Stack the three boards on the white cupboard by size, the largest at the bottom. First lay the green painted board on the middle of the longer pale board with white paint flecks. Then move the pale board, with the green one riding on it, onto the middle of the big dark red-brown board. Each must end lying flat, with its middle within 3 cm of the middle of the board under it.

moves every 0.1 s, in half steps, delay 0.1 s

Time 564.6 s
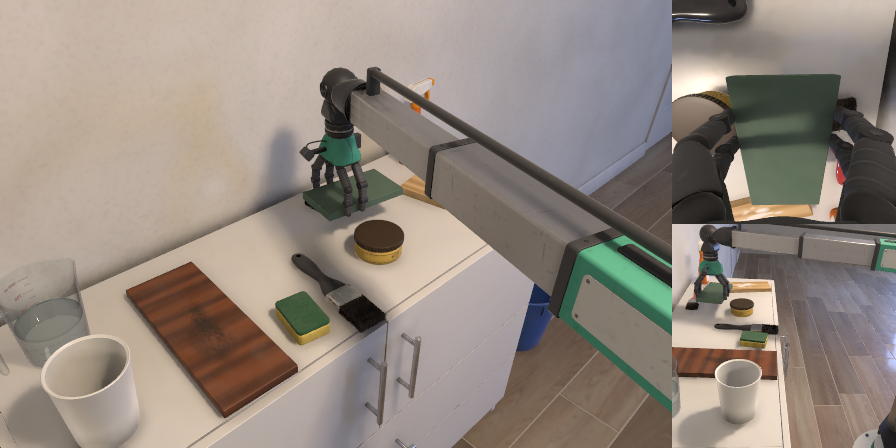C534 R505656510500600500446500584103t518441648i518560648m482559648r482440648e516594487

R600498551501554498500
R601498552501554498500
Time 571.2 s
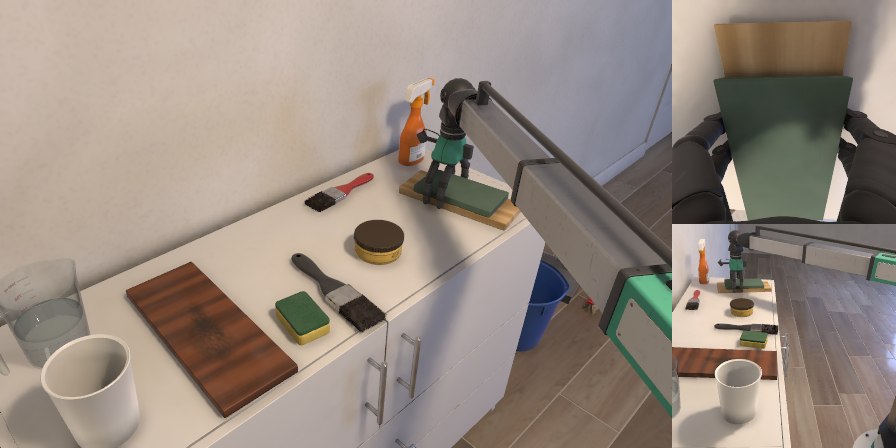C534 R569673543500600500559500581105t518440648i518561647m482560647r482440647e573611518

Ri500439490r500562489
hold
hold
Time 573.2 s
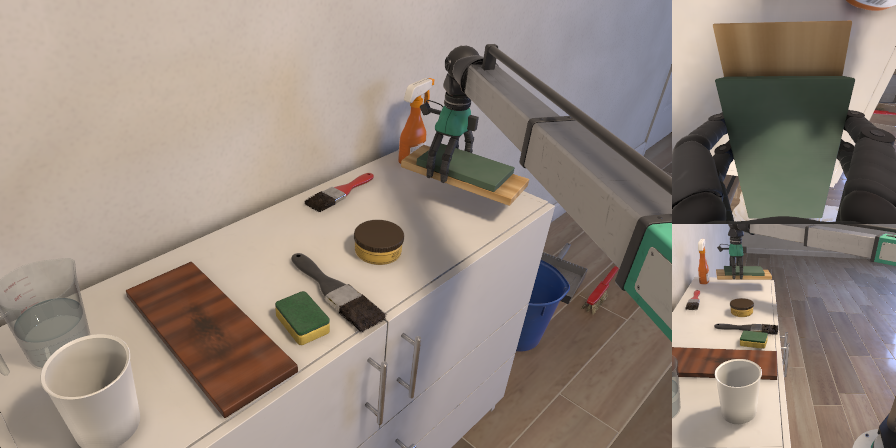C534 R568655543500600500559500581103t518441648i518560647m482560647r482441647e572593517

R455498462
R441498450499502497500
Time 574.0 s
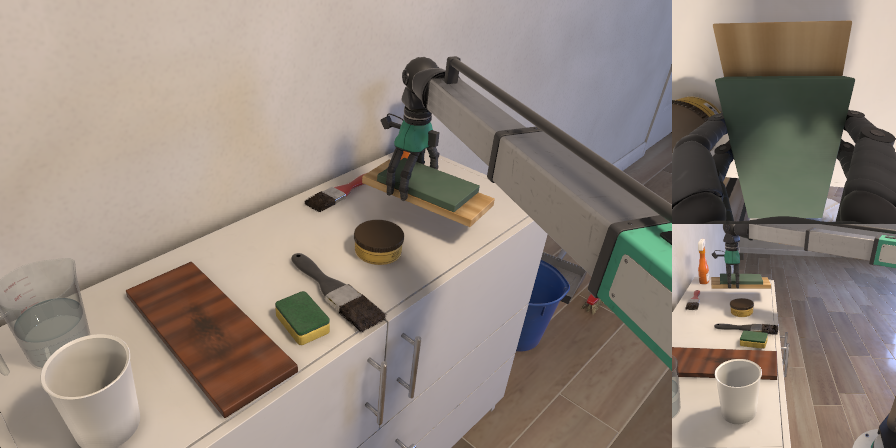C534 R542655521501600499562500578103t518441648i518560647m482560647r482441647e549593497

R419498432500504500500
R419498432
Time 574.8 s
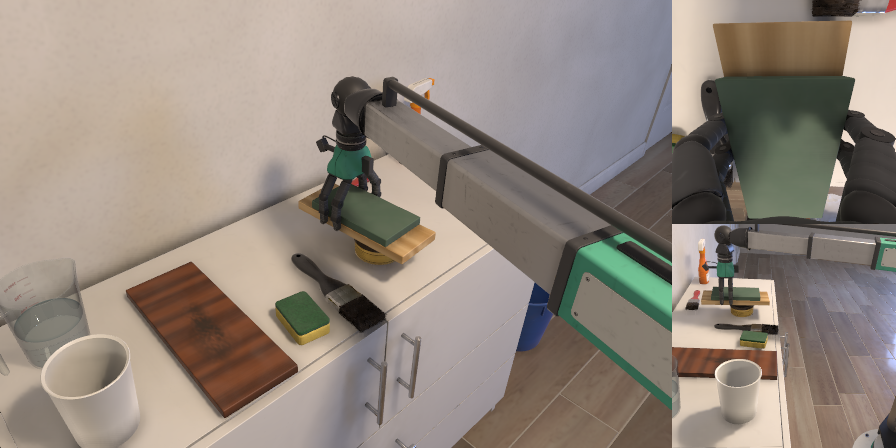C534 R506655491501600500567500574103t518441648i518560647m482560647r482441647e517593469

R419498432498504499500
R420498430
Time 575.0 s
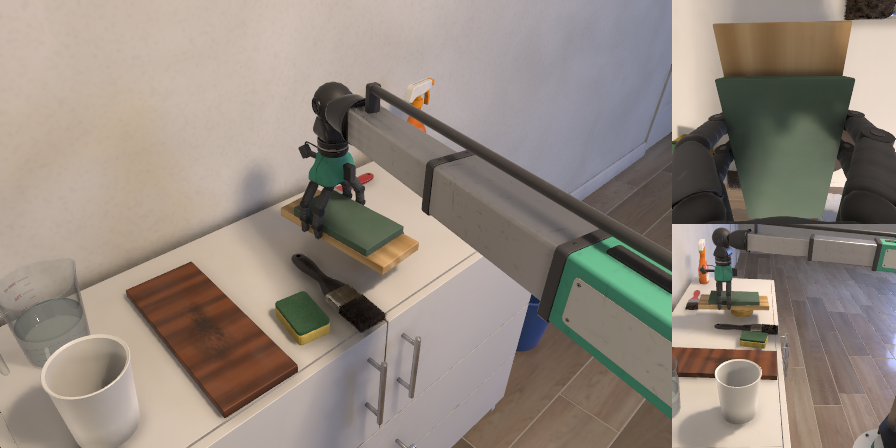C534 R497655484500600499568500573103t518441648i518560647m482560647r482441647e510593462

R422500431500504500500
R421500433t500537498i500438490m500438489
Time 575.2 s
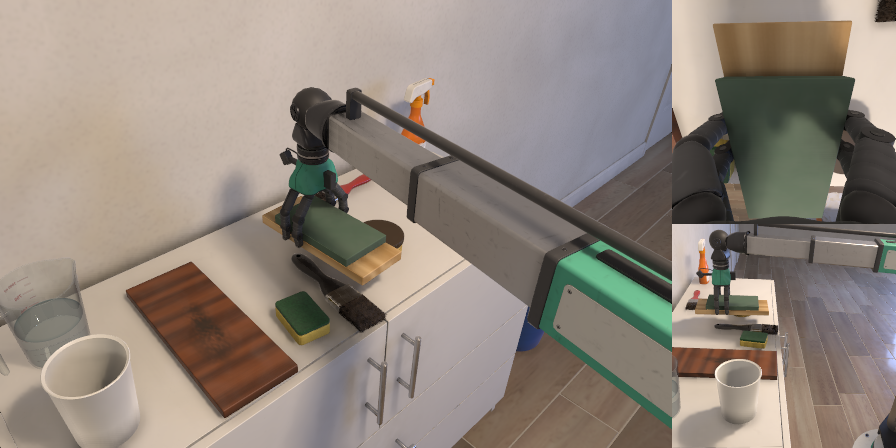C534 R488655476501600499569500572103t518441648i518560647m482560647r482441647e502593455

R418500434498504499500
R419498432498504499500
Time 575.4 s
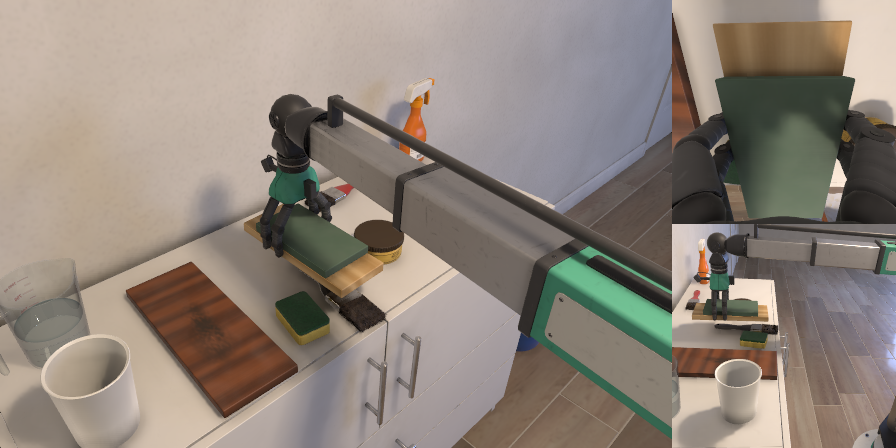C534 R477655467500600500570500571103t518441648i518560647m482560647r482441647e490594445

R421498433497504501500
R421498433497504501500
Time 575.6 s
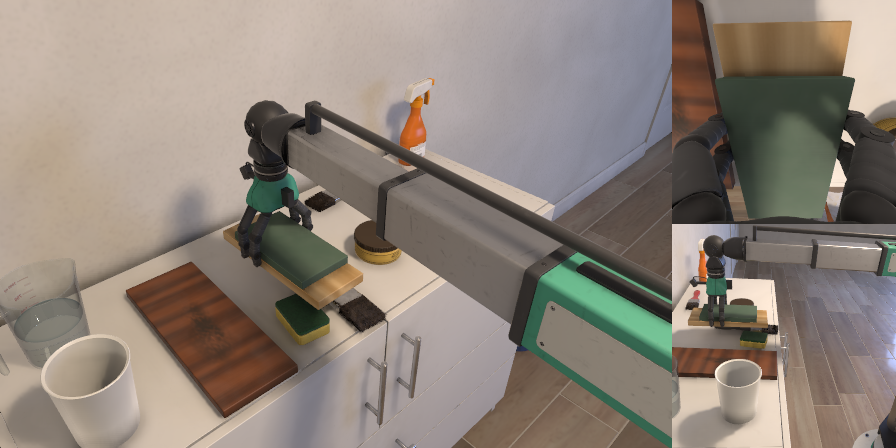C534 R470655461501600500571500570103t518441648i518560647m482560647r482441647e486593442

R419500432498504499500
R421500433
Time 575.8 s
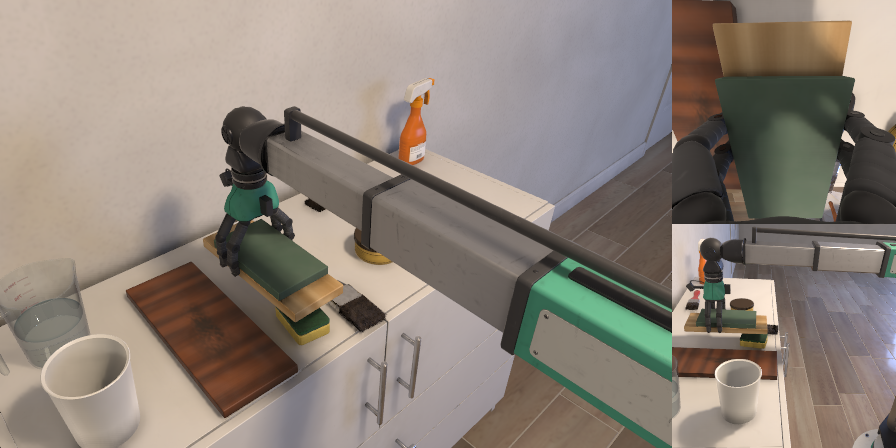C534 R462655454500600499573500569103t518441648i518560647m482560647r482441647e478593436

R424500435498504499500
R430500441
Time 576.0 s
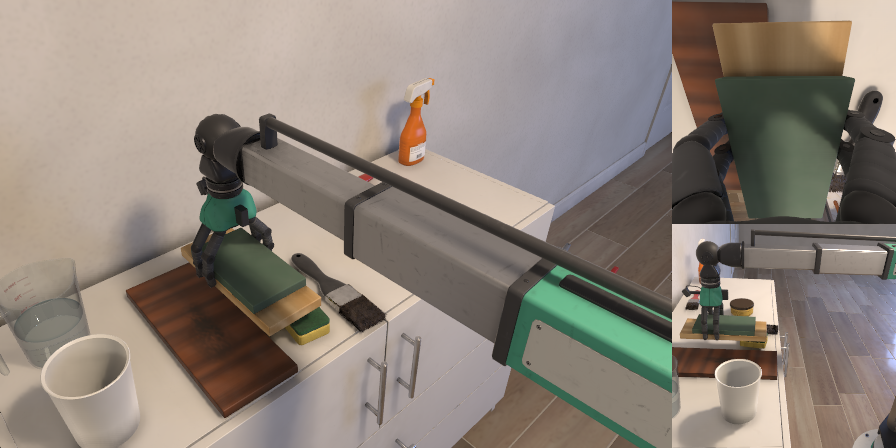C534 R453655446501600500573500568103t518441648i518560647m482560647r482441647e470593429

R441498450499502502500
R455498462499502502500
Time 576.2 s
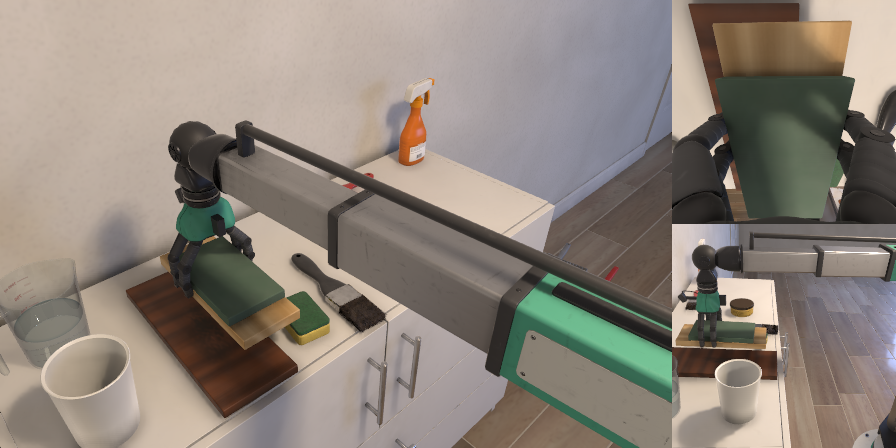C534 R445655439501600499574500567103t518441648i518560647m482560647r482441647e463594423

R470498473498502499500
R481500482
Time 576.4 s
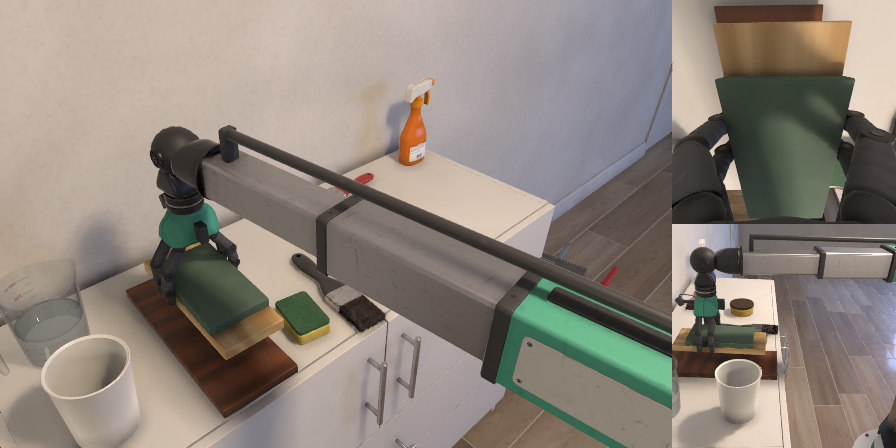C534 R439655434500600500575500566103t518441648i518560647m482560647r482441647e457593418

R491500492
hold
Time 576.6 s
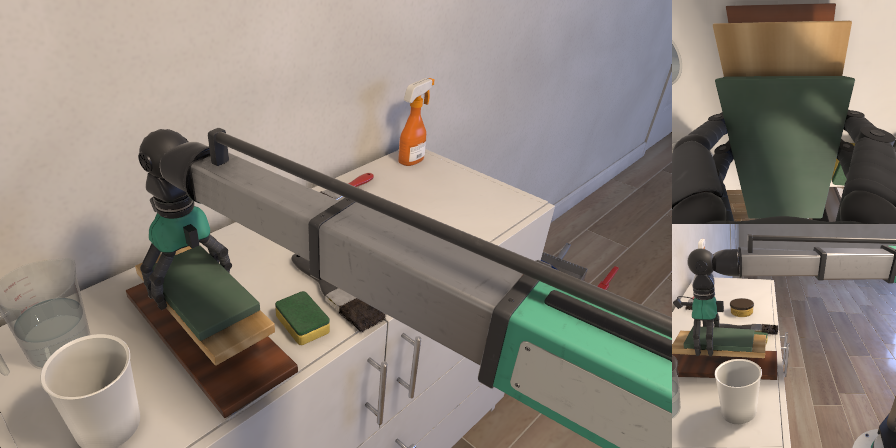C534 R437655433500600500575500566103t518441648i518560647m482560647r482441647e456593417

hold
hold
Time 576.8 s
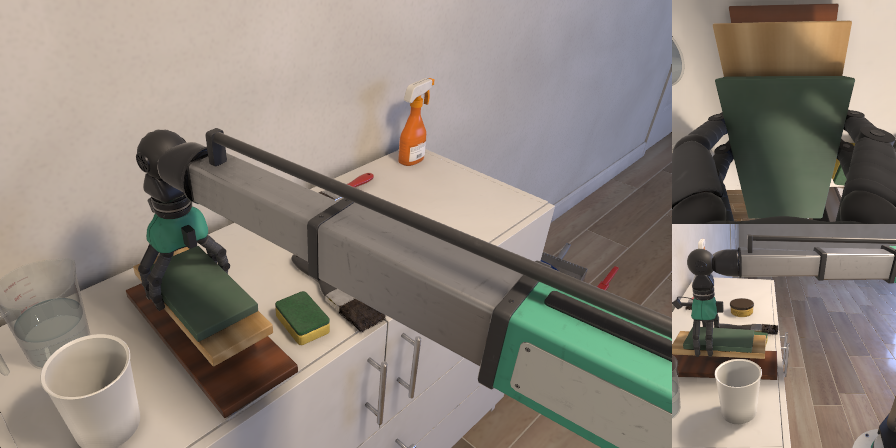C534 R437655433500600499575500566103t518441648i518560647m482560647r482441647e456593417

R501504498e501508498
R501518498e501522498
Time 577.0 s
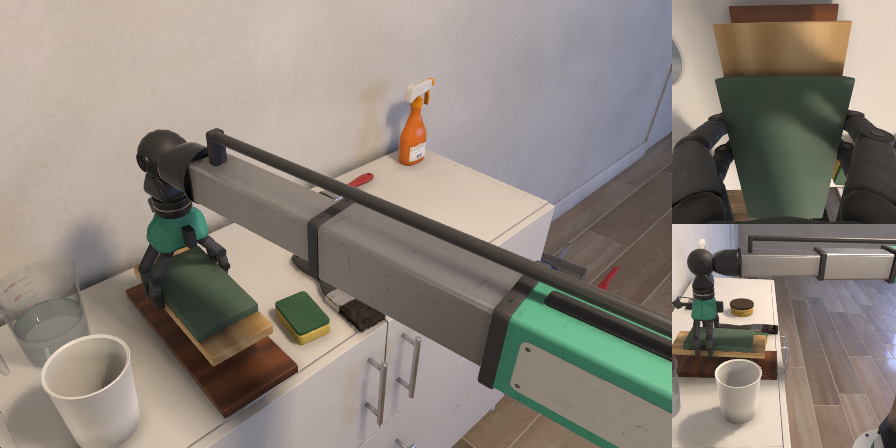C534 R437655433500600499575500566103t518441648i518560647m482560647r482441647e456593417

R500534500e500534500
R502546501e500542500
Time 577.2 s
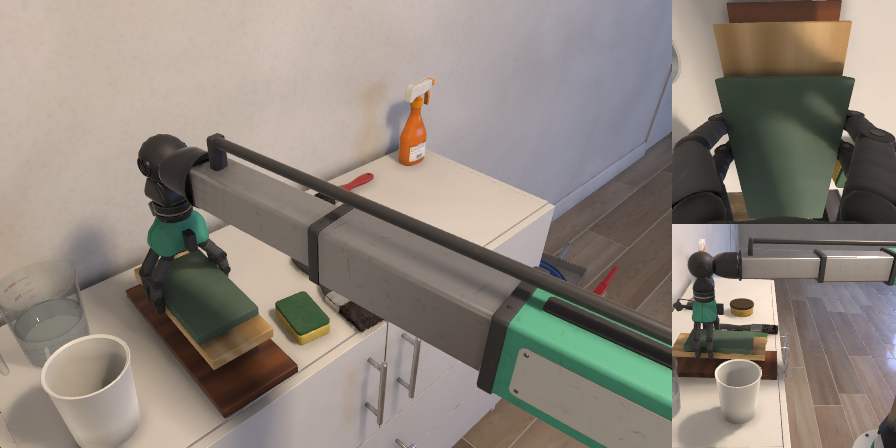C534 R437658433500600499575500566103t518441648i518560647m482560647r482441647e456595417

R502550501e500544500
R500544500e500544500
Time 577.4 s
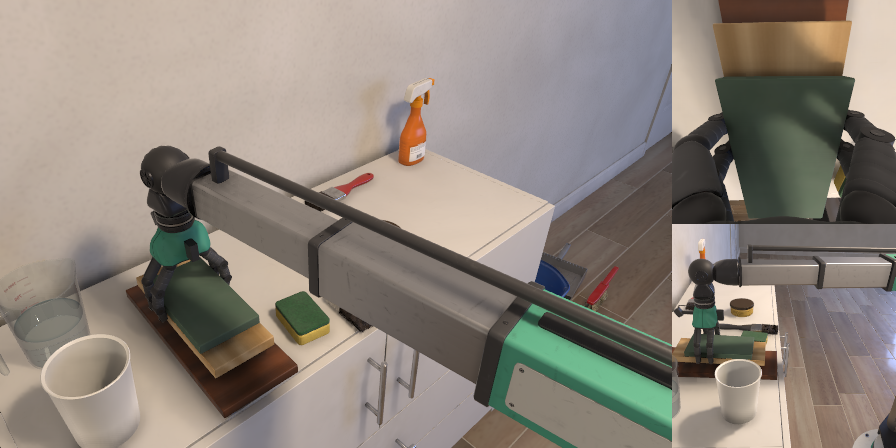C534 R437664433500600500575500566103t518441648i518560647m482560647r482441647e456602417

R500534500e500538500
Re500518500
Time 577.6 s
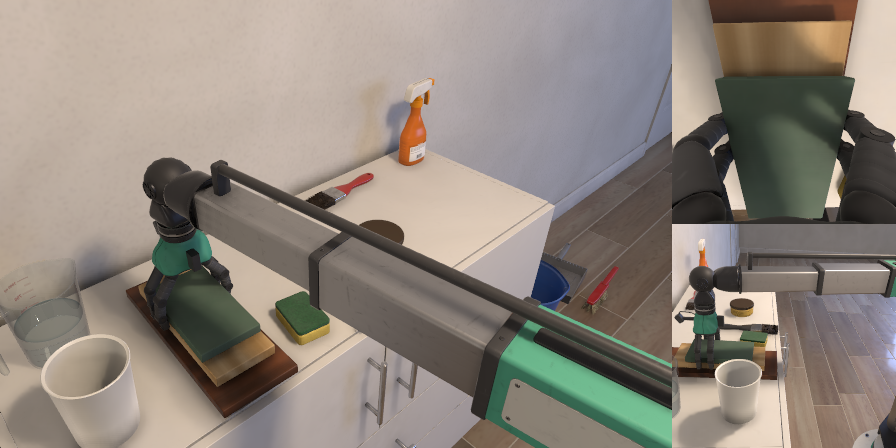C534 R437668433500600499575500566103t518441648i518560647m482560647r482441647e456607417

hold
Rt500539498i500439490m500439489
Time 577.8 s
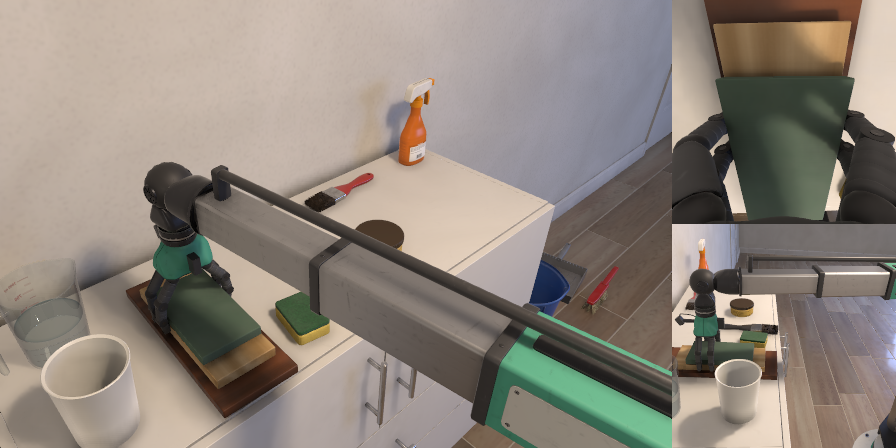C534 R437668433501600500575500566103t518441648i518560647m482560647r482441647e456607417

R500500500
hold
R500496500498500499500
hold
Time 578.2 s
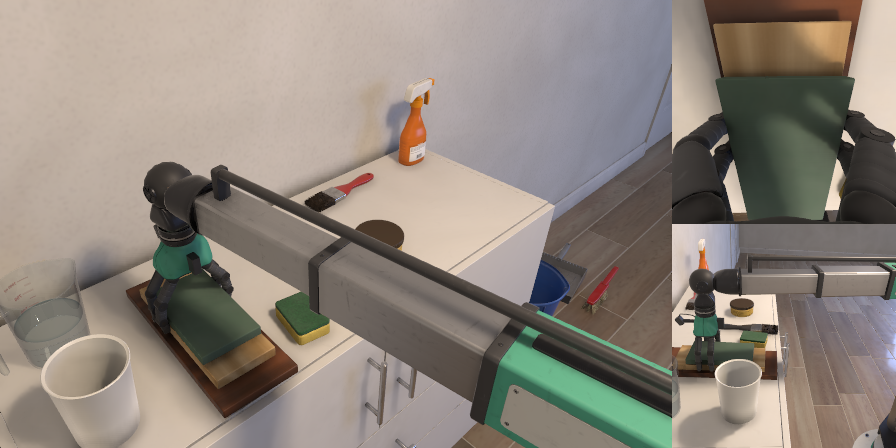C534 R437668433501600499575500566103t518441648i518560647m482560647r482441647e456607417

hold
hold
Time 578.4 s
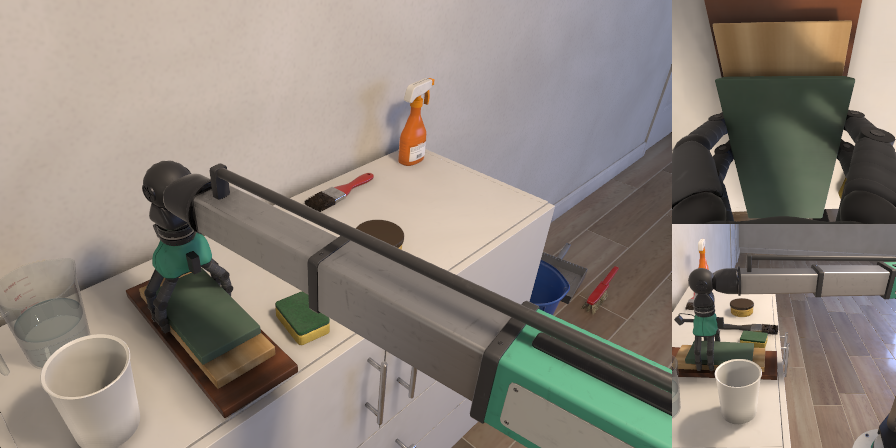C534 R437668433501600499575500566103t518441648i518560647m482560647r482441647e456606418

R500504500500500500500t500533499i500447494m500447493r500553493
Rt500514501i500477501m500477501r500523501
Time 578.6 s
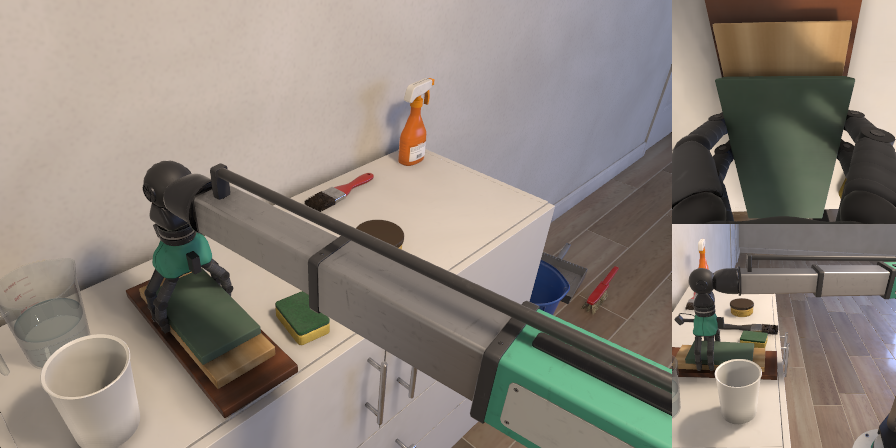C534 R437668433501600499575500566103t518441648i518560647m482560647r482441647e456606418

R500500500500500500500t500499500i500501500m500501500r500499500
Rt500498500i500502500m500502500r500498500
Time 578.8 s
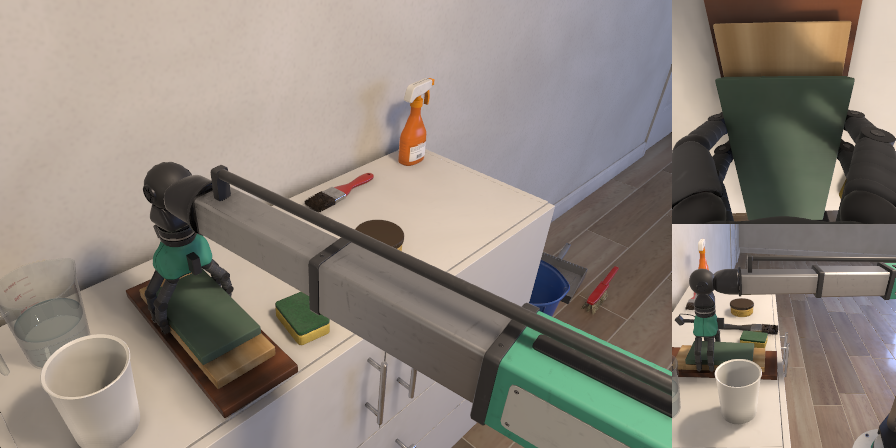C534 R437668433501600499575500566105t518440647i518561647m482560647r482440647e456607417

Rt500497500i500503500m500503500r500497500
Rt500497501i500503501m500503501r500497501
Rt500492499i500508500m500508500r500492500
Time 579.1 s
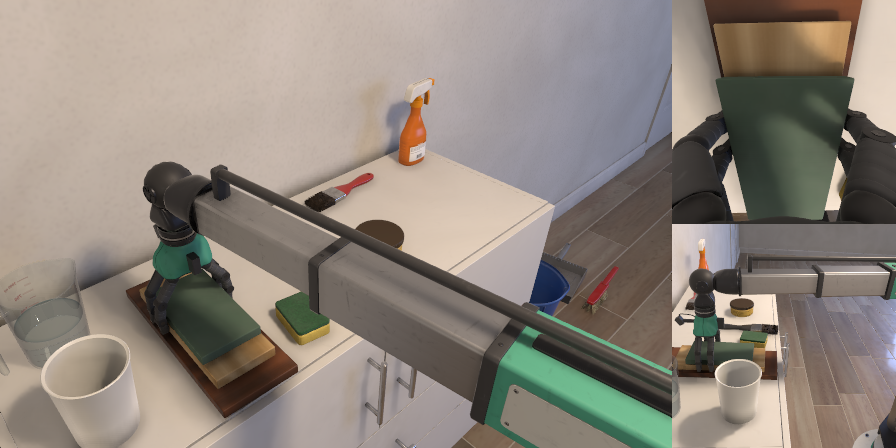C534 R437668433501600499575500566110t518437647i518563647m482563647r482438647e456607417

Rt500493499i500505500m500506500r500494500
Ri500503499
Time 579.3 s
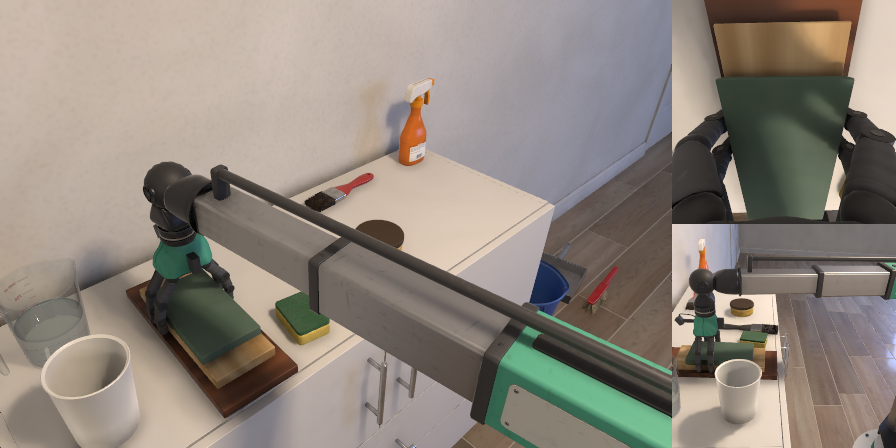C534 R437668433501600499575500566117t518434648i518567647m482566647r482434647e456607418

hold
Rr500499500
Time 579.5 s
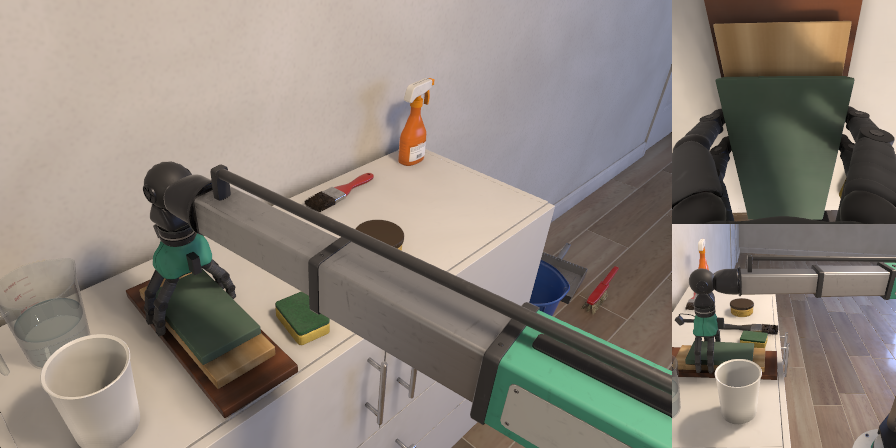C534 R437668433501600499575500566124t518430647i518569647m482570647r482430647e456607418

Ri500501500
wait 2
R500498500
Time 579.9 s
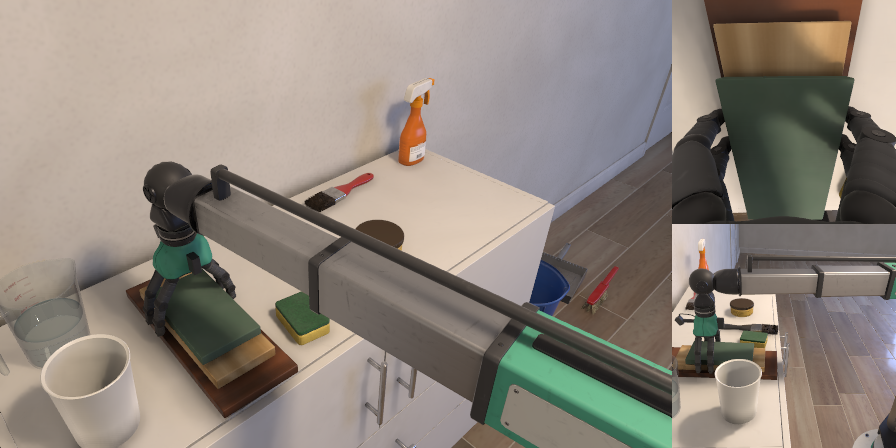C534 R437668433501600499575500566126t518429647i518571647m482570647r482429647e456607418

R500488500e501488498
R501474498e501474498
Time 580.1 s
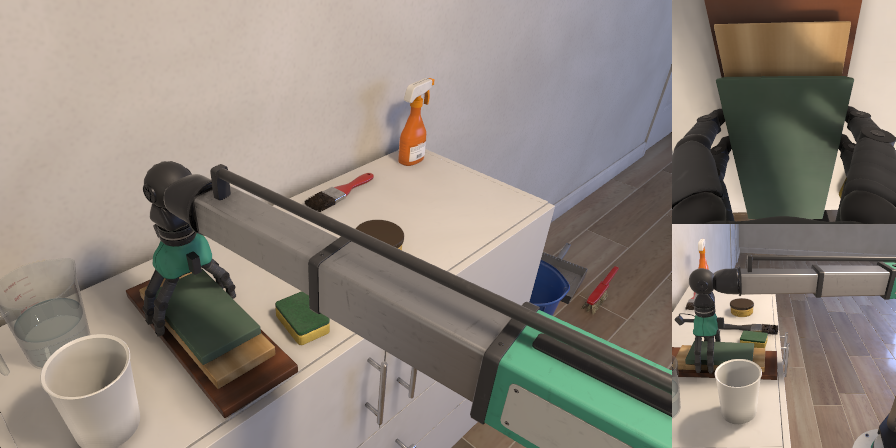C534 R437668433501600499575500566126t518429647i518571647m482570647r482429647e456607418

R501458498e501464498
R500448500e500456500
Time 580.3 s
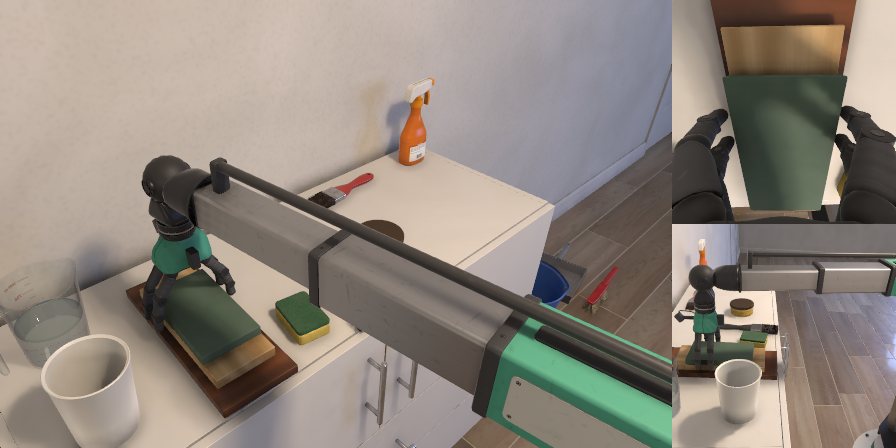C534 R437664433501600499575500566126t518429647i518571647m482570647r482429647e456604417

R499442502e499456502
R500442500e500456500
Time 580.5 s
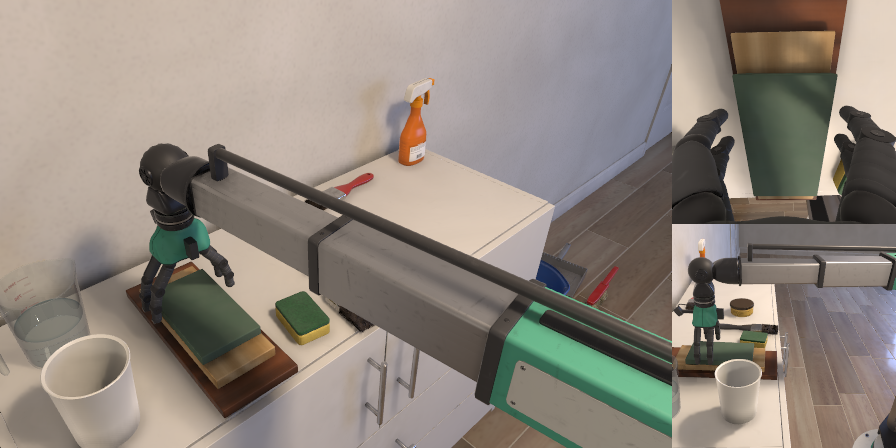C534 R437659433501600499575500566126t518429647i518571647m482570647r482429647e456599417

R500444500e500456500
R500442500e500458500
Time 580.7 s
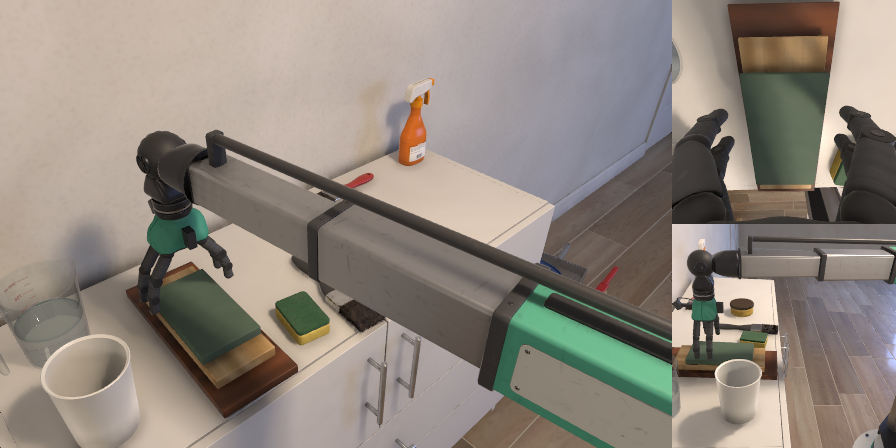C534 R437653433501600499575500566126t518429647i518571647m482570647r482429647e456591417

R500444500e500456500
R500446500e500456500
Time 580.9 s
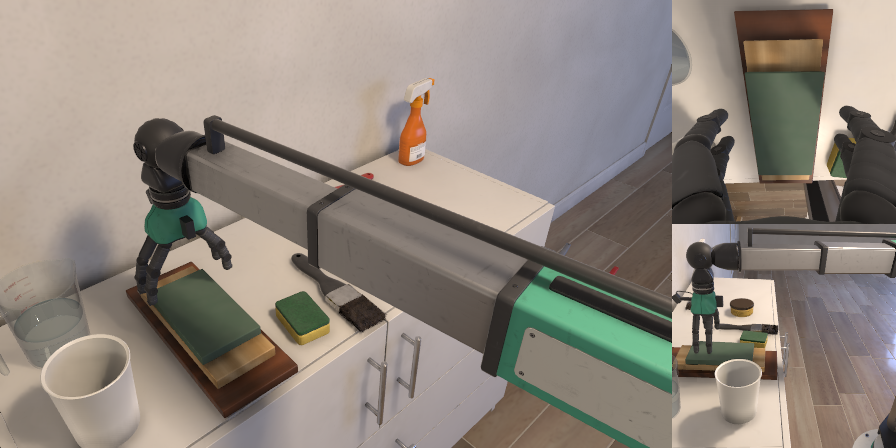C534 R437648433501600499575500566126t518429647i518571647m482570647r482429647e456586417

R500454500e500458500
R500470500e500468500
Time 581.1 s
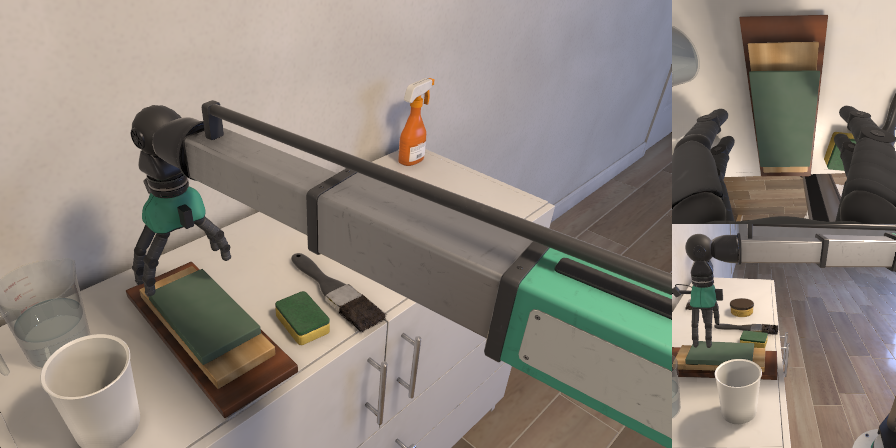C534 R437644433501600499575500566126t518429647i518571647m482570647r482429647e456584417

hold
R500500500
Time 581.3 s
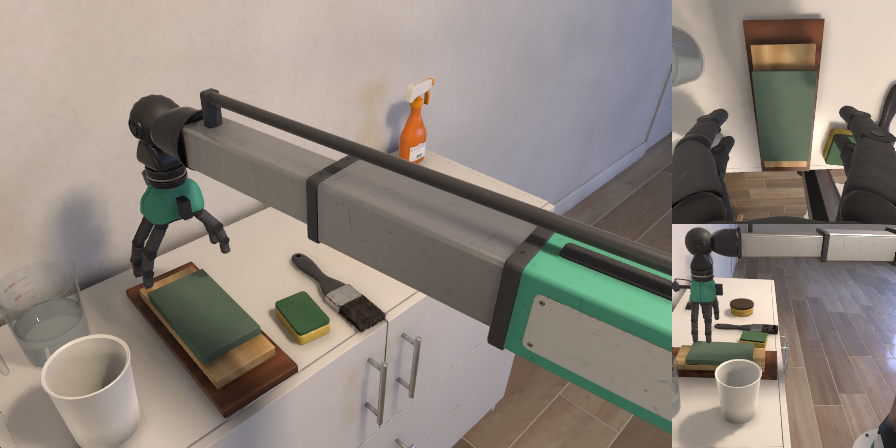C534 R437641433501600499575500566126t518429647i518571647m482570647r482429647e456580417

hold
hold
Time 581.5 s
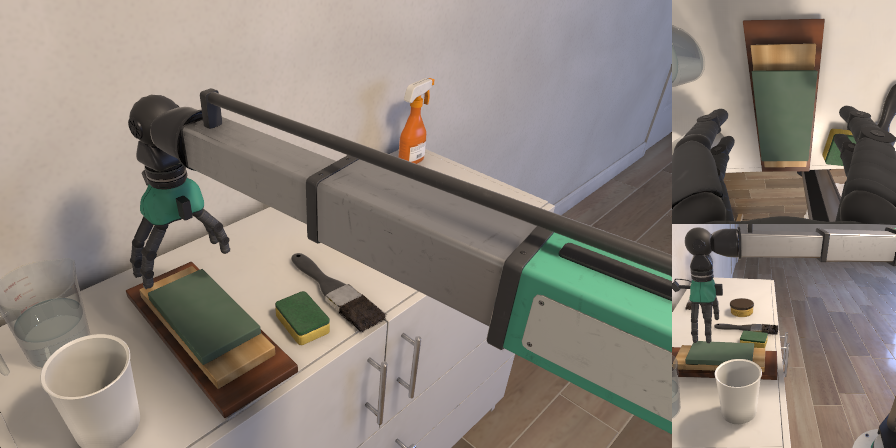C534 R437641433501600499575500566126t518429647i518571647m482570647r482429647e456580417

hold
hold
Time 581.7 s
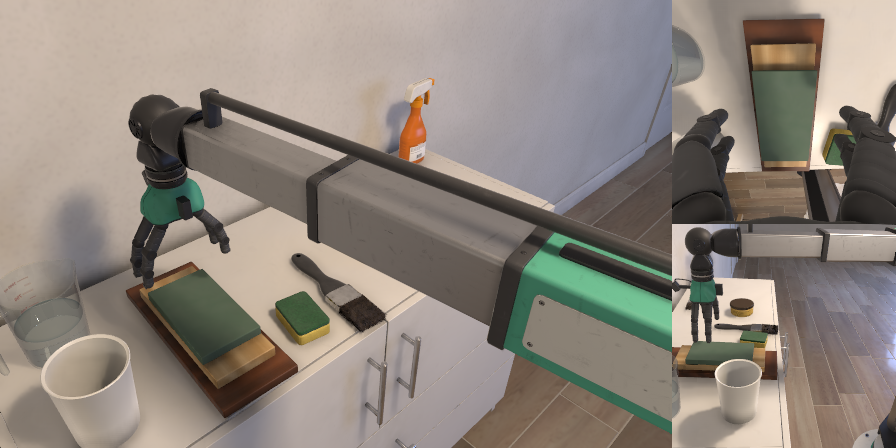C534 R437641433501600499575500566126t518429647i518571647m482570647r482429647e456580417

hold
hold
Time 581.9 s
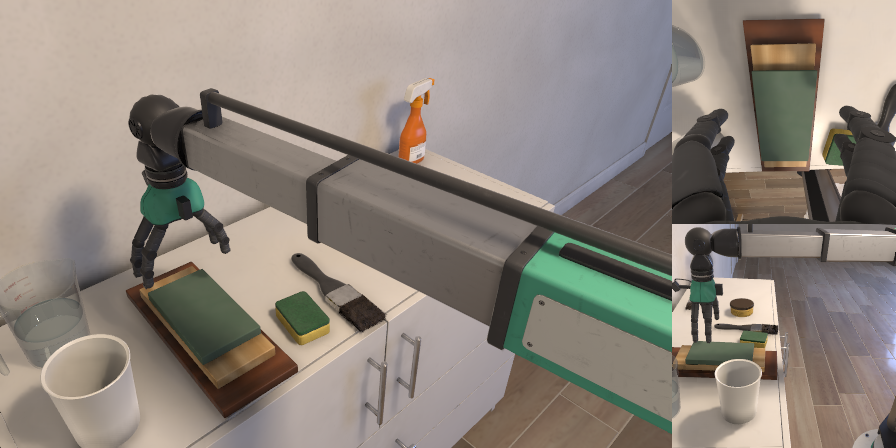C534 R437641433501600499575500566126t518429647i518571647m482570647r482429647e456580417

hold
hold
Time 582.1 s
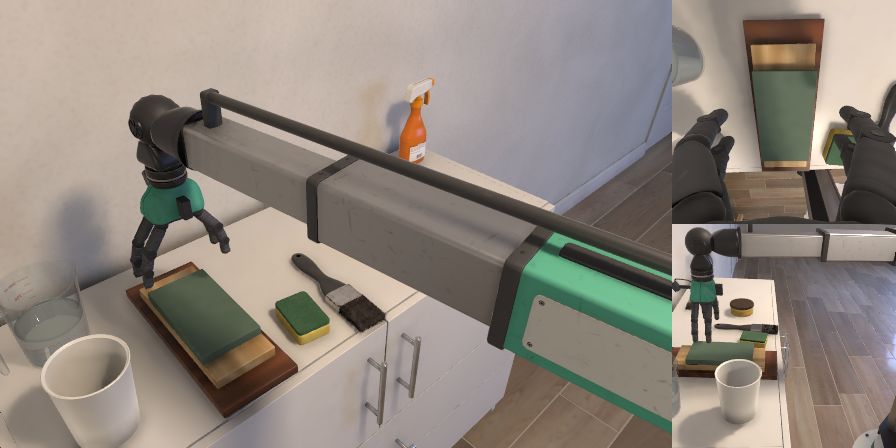C534 R437641433501600499575500566126t518429647i518571647m482570647r482429647e456580417

done
